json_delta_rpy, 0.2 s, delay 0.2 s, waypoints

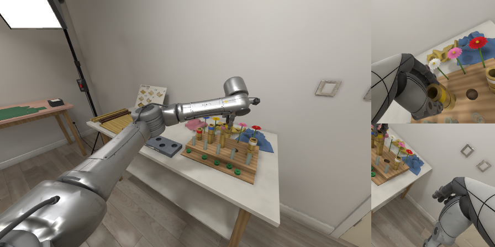R 413 -382 372, 0 0 -100, 100 0 0, 104, tips 9 -10 133, 25 112 135, 7 113 135, -11 113 131. L 766 22 222, 1 -1 -100, -99 -12 -1, 30, tips 15 -27 134, 26 -72 135, 7 -73 135, -11 -47 60. Base. Head 21 27. Camera 141 30 523, 83 32 -45, 36 -93 0

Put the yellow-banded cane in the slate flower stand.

{"right": {"position": {"x": -0.7, "y": -0.4, "z": -0.6}, "rotation": {"roll": -0.1, "pitch": -0.1, "yaw": 0.0}}, "left": {"position": {"x": -22.5, "y": 140.9, "z": 42.2}, "rotation": {"roll": 0.3, "pitch": 0.8, "yaw": 4.0}, "grip": 0.15, "thumb": {"thumb_x": 2.0, "thumb_y": -17.8, "thumb_z": -4.8}, "index": {"index_x": -1.4, "index_y": 8.8, "index_z": -2.2}, "middle": {"middle_x": -0.3, "middle_y": 8.9, "middle_z": -3.0}, "ring": {"ring_x": 0.0, "ring_y": 0.6, "ring_z": 0.1}}, "base": {"forward": -0.2, "left": 0.3, "turn_left": 0.0}}
